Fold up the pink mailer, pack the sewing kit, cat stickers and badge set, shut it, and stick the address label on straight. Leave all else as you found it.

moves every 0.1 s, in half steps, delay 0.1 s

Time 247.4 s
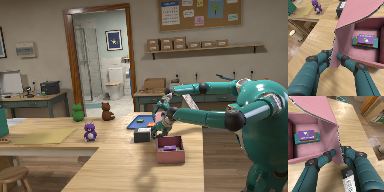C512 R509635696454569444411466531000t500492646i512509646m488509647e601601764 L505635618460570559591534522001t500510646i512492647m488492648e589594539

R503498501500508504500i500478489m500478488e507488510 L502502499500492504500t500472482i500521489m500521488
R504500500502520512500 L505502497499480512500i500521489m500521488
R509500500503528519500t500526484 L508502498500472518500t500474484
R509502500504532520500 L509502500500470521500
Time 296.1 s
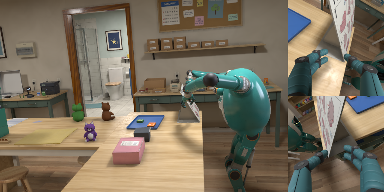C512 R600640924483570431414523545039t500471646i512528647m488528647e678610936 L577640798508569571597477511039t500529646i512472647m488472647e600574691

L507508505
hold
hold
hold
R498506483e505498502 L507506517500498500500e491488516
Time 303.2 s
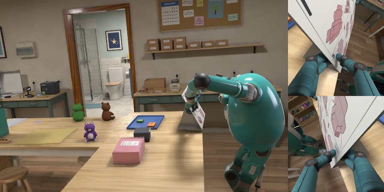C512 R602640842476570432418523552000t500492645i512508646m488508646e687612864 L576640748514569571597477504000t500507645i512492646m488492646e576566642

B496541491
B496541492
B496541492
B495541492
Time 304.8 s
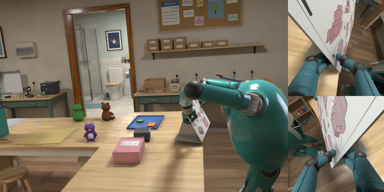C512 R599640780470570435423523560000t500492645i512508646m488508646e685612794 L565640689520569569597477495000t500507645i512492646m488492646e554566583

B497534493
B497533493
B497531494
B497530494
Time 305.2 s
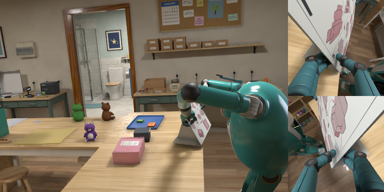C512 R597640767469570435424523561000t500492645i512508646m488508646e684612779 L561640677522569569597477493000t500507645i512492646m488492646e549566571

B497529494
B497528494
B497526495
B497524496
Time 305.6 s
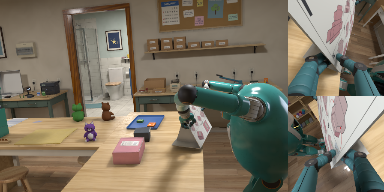C512 R596640758468570436425523562000t500492645i512508646m488508646e683612766 L559640668523569568597477491000t500507645i512492646m488492646e544566561

B497523496
B498522496
B498520496
B498518496
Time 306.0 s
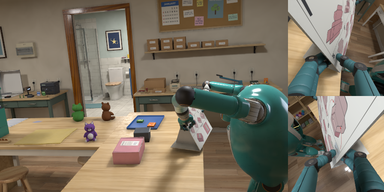C512 R595640747467570436426523563000t500492645i512508646m488508646e681612755 L556640658524569568597477490000t500507645i512492646m488492646e540566552

B498516496
B498515497
B499513498
B499511498
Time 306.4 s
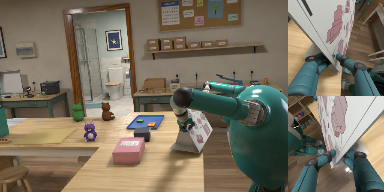C512 R594640741466570437427523564000t500492645i512508646m488508646e681612748 L554640653524569568597477489000t500507645i512492646m488492646e537566546

B499509498
B499507498
B499505499
B500504499
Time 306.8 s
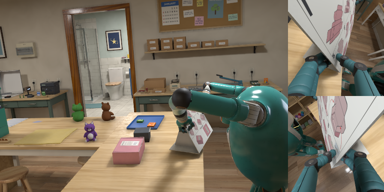C512 R593640738466570437427523565000t500492645i512508646m488508646e680612744 L553640650525569568597477488000t500507645i512492646m488492646e535566543

hold
hold
hold
hold
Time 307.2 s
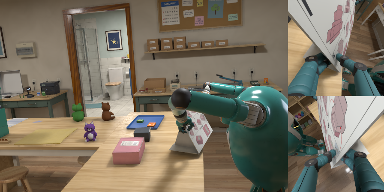C512 R593640738466570437427523565000t500492645i512508646m488508646e680612743 L553640649525569568597477488000t500507645i512492646m488492646e534566542

hold
Lm500513494
hold
hold
R479500473 L476500472
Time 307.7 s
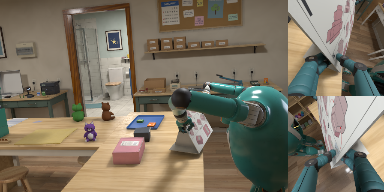C512 R593640738466570437427523565000t500492645i512508646m488508646e680612743 L553640649525569568597477488000t500508645i512492646m488492646e534566542

R455498445 L450500445
R443498431 L438500431500500500500
R442496433500502500500 L439498432500502500500
R445498434 L441500436e520522440
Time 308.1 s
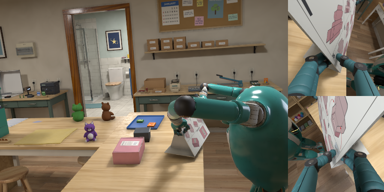C512 R584640726466570437427523565000t500492645i512508646m488508646e676614743 L543640638525569567597477488000t500508645i512492646m488492646e536572531

R446498436501502502500 L442500438e520514449
R445498434 L441498436e522510452
R445500434500502500500 L443502435500502500500e520512460
R443496435 L441496436e520508465
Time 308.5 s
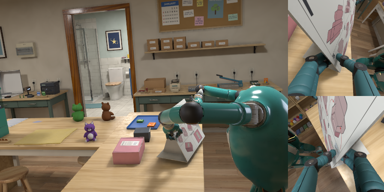C512 R572640712465570437428523565000t500492645i512508646m488508646e666618744 L531640624526569567596477487000t500508645i512492646m488492646e540576519

R445500434500502500500 L441502436e516506471
R445498434t500512494m500487493 L441500436
R446498436 L442498438
R445498434501502502500 L441498436
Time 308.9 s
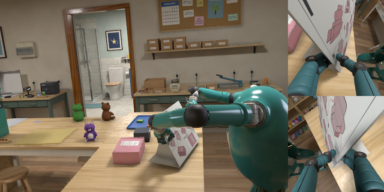C512 R560640698465570438428523566000t500492645i512508646m488508646e653621742 L518640610526569567596477486000t500508645i512492646m488492646e544578513

R446498436 L441500436500502500500
R446498436 L441500436
R446500436500502500500 L441500436
R446500436 L443502435498500501500e496504505
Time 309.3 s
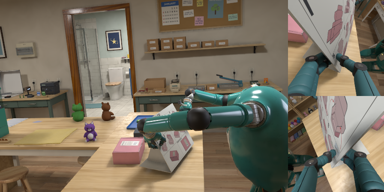C512 R548640683464570438429522566000t500492645i512508646m488508646e639623739 L505640596527569567596477485000t500508645i512492646m488492646e545580510

R449502439 L446504440
R462510454500502500500 L458510454
R477520474 L474520473500502500500
R488526490 L487524489e493522504
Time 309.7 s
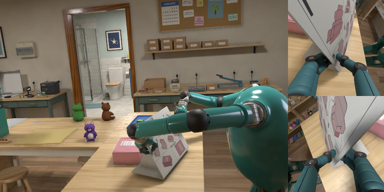C512 R538641672464570438429523567000t500492645i512508646m488508646e626625733 L495642584528569567596476485000t500508645i512492646m488492646e544582511

R496526497 L495526496
R501518502 L500518500
hold
hold
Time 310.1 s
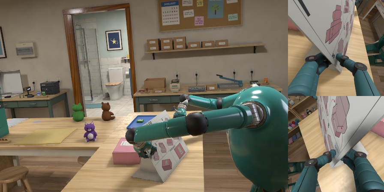C512 R537646671463570438429522567000t500492645i512508646m488508646e626627732 L494646583528569567596477484000t500508645i512492647m488492646e543586512

hold
R500500500t500506497i500494497m500494497 Lt500493497i500506497m500506497
Rt500499500i500499500m500499500 Lt500501500i500501500m500501500
Rt500498500i500501500m500501500 Lt500502500i500499500m500499500
Rt500497500i500503500m500503500 Lt500503500i500498500m500497500
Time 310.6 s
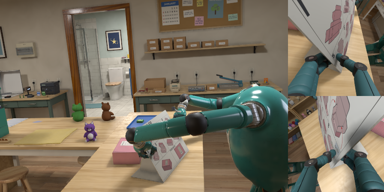C512 R537646671463570438429523567000t500491645i512508647m488508646e626627732 L494646583528569566596477484000t500508646i512491647m488492647e543586512

Rt500497500i500504500m500504500 Lt500503500i500496500m500496500
Rt500492500i500508500m500508500 Lt500508500i500492500m500492500
Rt500484500i500515500m500516500 Lt500515500i500485500m500485500
Rt500481500i500518499m500518500 Lt500519500i500482500m500482500
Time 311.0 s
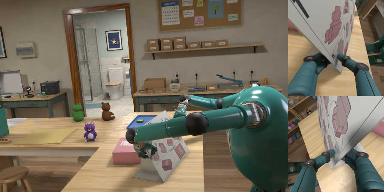C512 R537646671463570438429522567006t500488645i512512647m488511646e626627732 L494646583528569566596477484006t500512646i512488647m488488647e543586512

Rm500514500
Ri500508500
hold
hold
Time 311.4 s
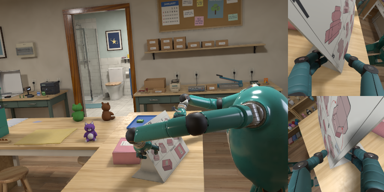C512 R537646671463570438429522567044t500469645i512530646m488530646e626627732 L494646583528569566596477484043t500531646i512470647m488471647e543586512

Rm500501500
hold
R506496515 L491496487
R514488540 L475488466e500514500
R522482559 L467480450
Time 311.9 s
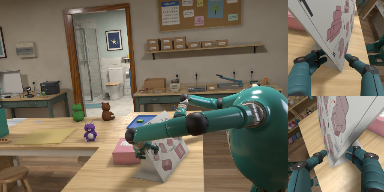C512 R538645673463570438429522567046t500468645i512531647m488531646e626627732 L493645581528569566596477484045t500532646i512469647m488469647e543586512

R526478561 L468478444
R538472541 L490472447500500500500
R557458509 L526458450e534480457
R570450483 L555448450
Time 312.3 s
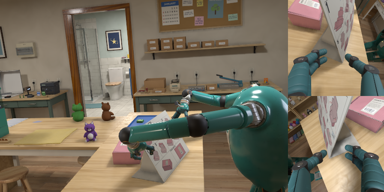C512 R545639684463570438430522567046t500468645i512531647m488531646e634624737 L489639570528569567596477484045t500532646i512469647m488469647e543587512

R574448472 L567448456
R573448471 L566448458
R573450471 L567450460
R557462479 L551460468
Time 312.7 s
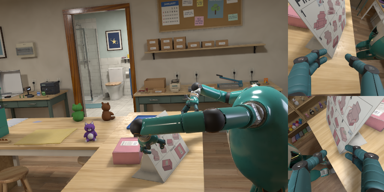C512 R561628678463570439430522568046t500468645i512531647m488531646e644619742 L503628560527570567596477485045t500532646i512469647m488469647e556579499

R527482490 L524482485
L505498497
hold
hold
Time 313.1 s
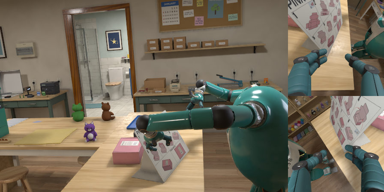C512 R567624676463570438430522567046t500468645i512531647m488531646e648616743 L508625557527569567596477484045t500532646i512469647m488469647e563575494

L500498500
R502500499
R502498499 L500498500
R500498500
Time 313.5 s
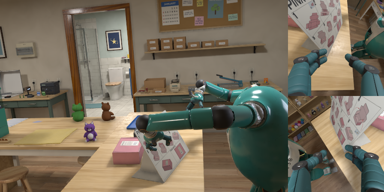C512 R567624676463570438429523567046t500468645i512531647m488531646e648616743 L508624557528569567596477484045t500532646i512469647m488469647e563575495

hold
hold
hold
hold
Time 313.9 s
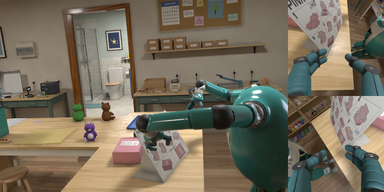C512 R567624676463570438429523567046t500468645i512531647m488531646e648616743 L508624557528569567596477484045t500532646i512469647m488469647e563575495

hold
hold
hold
hold
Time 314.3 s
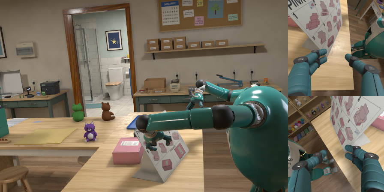C512 R567624676463570438429522567046t500468645i512531647m488531646e648616743 L508624557528569567596477484045t500532646i512469647m488469647e563575495

done
